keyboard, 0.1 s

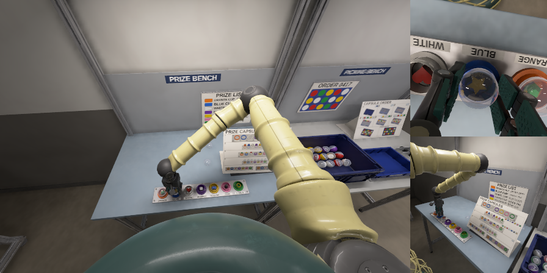R -175 781 334, 0 100 0, -100 1 4, 46. Base. Camera 828, 0 71 70, 100 0 0

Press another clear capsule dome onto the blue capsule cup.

> z11
